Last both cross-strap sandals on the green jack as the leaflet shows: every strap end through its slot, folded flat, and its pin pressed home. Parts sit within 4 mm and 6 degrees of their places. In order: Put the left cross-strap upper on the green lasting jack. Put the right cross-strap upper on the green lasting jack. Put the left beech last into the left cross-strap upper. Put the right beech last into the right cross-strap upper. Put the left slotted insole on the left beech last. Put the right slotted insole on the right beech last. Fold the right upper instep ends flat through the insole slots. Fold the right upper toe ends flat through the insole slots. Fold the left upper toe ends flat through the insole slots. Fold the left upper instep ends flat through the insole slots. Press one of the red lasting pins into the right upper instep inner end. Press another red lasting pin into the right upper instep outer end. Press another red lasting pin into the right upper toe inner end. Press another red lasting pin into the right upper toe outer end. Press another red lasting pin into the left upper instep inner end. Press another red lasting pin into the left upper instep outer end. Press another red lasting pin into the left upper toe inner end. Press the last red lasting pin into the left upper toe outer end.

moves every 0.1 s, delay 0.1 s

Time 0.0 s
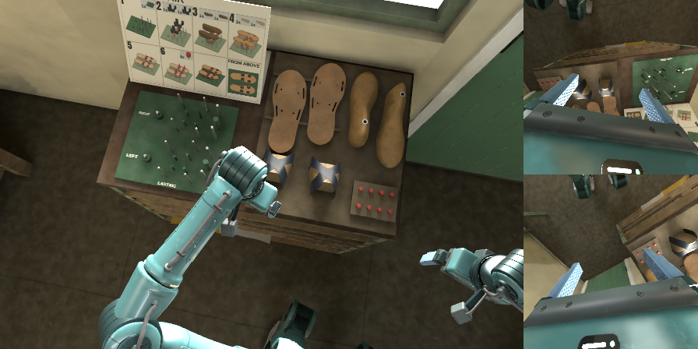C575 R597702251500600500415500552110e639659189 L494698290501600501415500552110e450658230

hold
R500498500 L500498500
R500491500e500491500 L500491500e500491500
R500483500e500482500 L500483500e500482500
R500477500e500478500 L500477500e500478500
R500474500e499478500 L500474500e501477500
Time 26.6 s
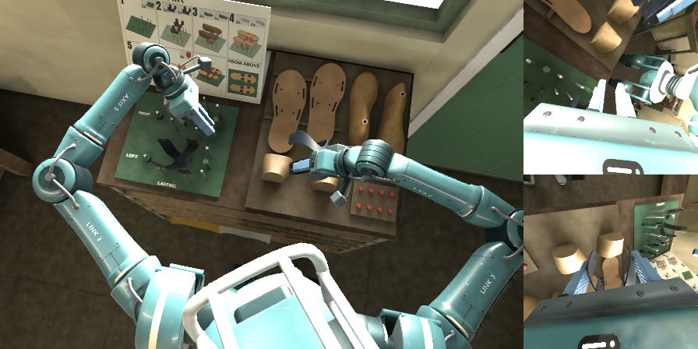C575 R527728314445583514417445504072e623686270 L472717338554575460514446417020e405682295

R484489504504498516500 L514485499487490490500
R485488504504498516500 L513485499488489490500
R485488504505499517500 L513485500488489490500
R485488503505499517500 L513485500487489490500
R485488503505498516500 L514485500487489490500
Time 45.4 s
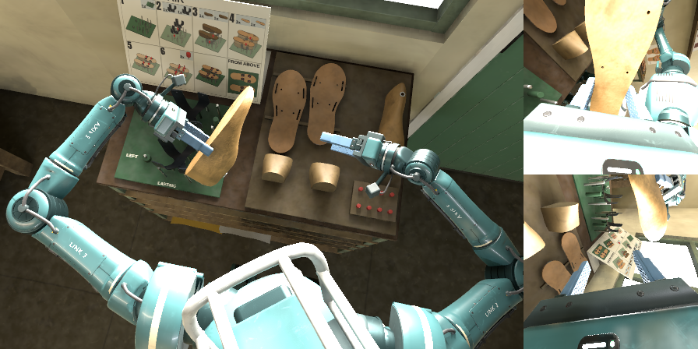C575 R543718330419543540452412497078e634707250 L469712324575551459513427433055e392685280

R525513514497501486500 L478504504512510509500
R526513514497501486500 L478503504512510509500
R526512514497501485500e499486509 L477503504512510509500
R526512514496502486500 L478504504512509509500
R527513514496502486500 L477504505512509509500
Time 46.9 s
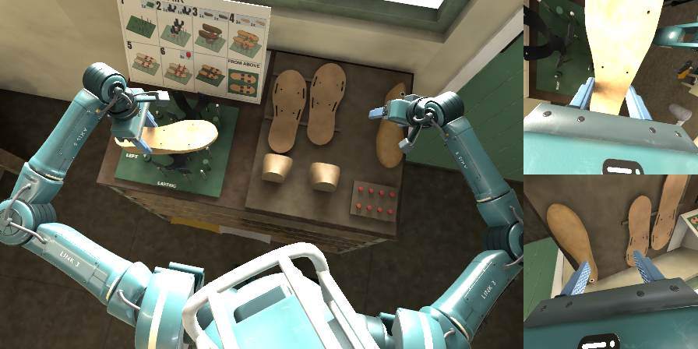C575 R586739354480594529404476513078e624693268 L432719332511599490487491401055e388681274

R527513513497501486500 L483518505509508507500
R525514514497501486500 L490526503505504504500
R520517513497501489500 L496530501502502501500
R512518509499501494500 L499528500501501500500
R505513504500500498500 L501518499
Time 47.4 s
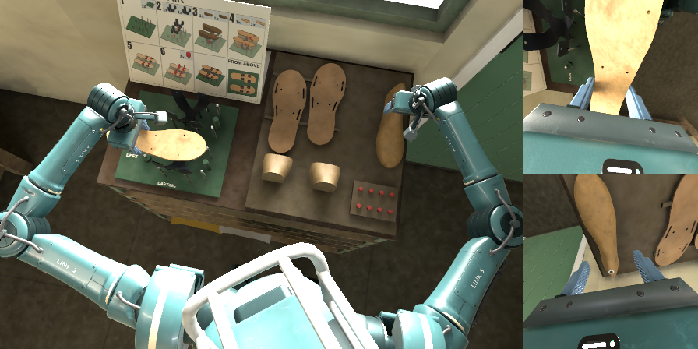C575 R598747361503597524401499516078e617692275 L425732334501600501477501403055e386684269

R502506501 L501507499
hold
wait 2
R500500500
hold
hold
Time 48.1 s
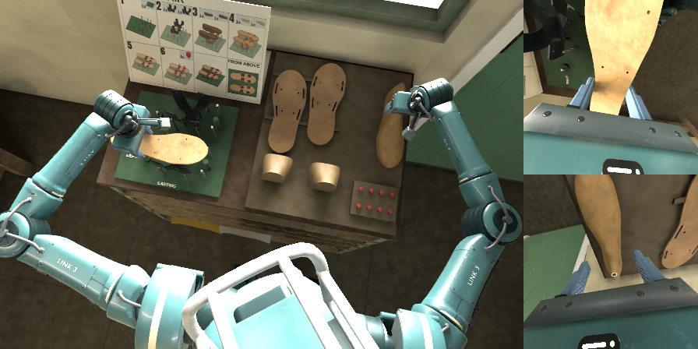C575 R599750361504597524401500516078e616693275 L425736334501600501477501403055e386684269

hold
hold
L500497500
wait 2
L501498500
hold
R500501500 L500500500
R501510502 L500506500500500500500
R501520505500501500500 L500512499
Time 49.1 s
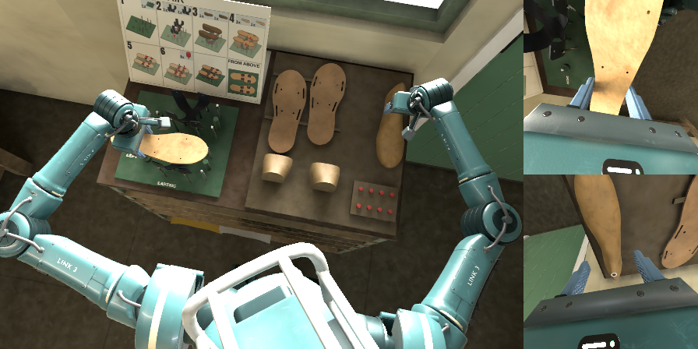C575 R599751362504597524401500516078e616694275 L425737334501600501477501403055e386684269

R501529507 L501516500500500501500
R502533508 L500516500
R502532508 L501516499
R501526506 L501514499
R501520504 L500508500
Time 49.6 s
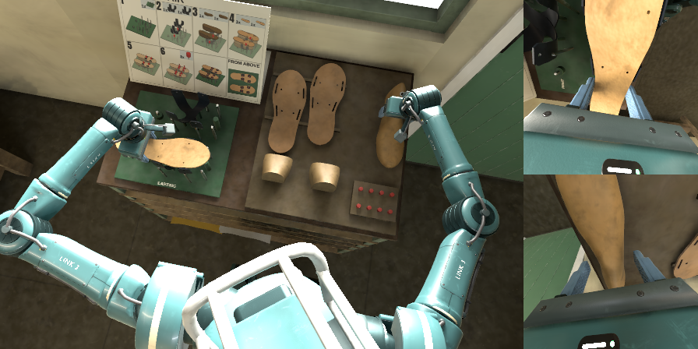C575 R600767366504597524401500517078e608701279 L425747334499600501477501403055e386686270

R501513503
R500507501
hold
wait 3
R501499501
hold
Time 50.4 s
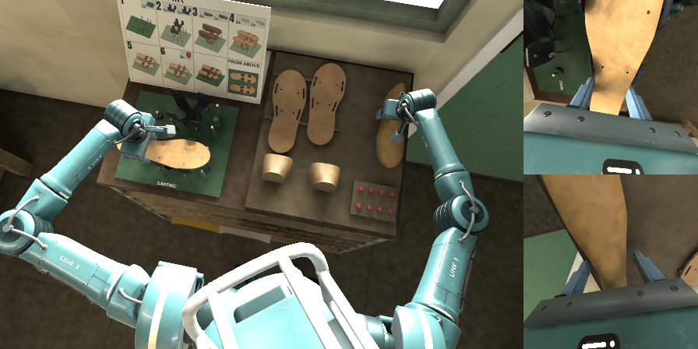C575 R600771366504597524401500517078e606703280 L425747334499600501477501403055e386686270

hold
hold
L501501499
L501505499
L501507499
L501505499
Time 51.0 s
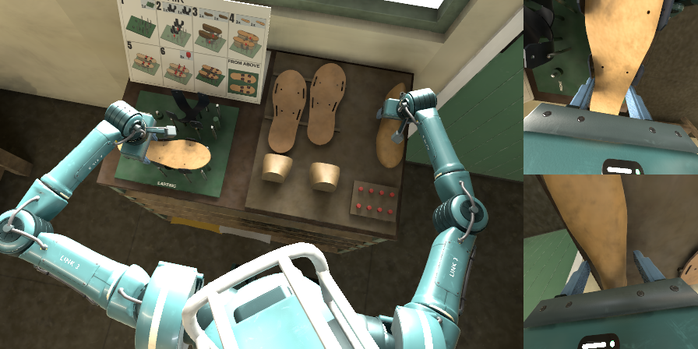C575 R600771367504597524401500517078e606702280 L425749334499600501477501403055e386686270

L500502499
hold
hold
hold
L501501500
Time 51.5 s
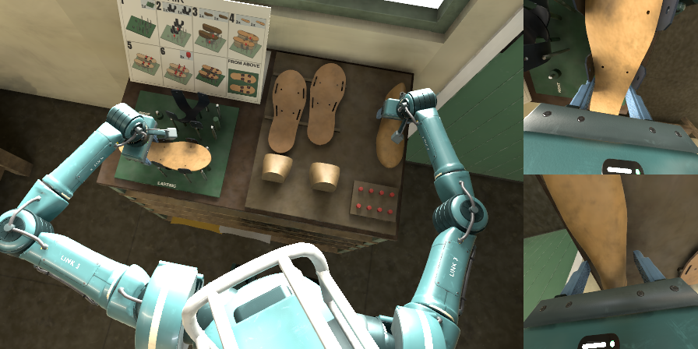C575 R600771367504597524401500517078e606702280 L425750334499600501477501403055e386687270

L500504500
L500506500
L500505500
L500502499
L500501499
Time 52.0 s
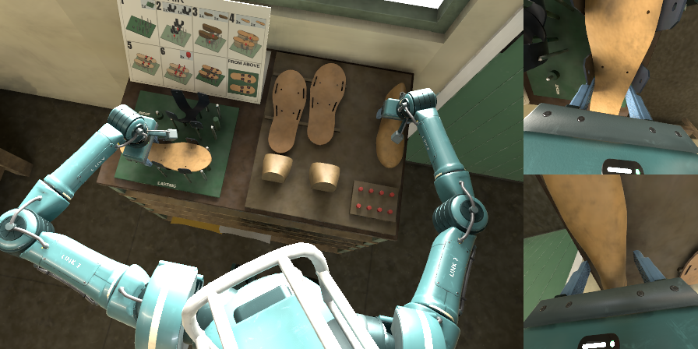C575 R600771367504597524401500517078e606702280 L425753334500600502477502403055e386687270

L501501499499500500500
R500500500500500500460 L501501499499500500513
R500500500500500500460
R500500500500500500460
R500500500500500500460
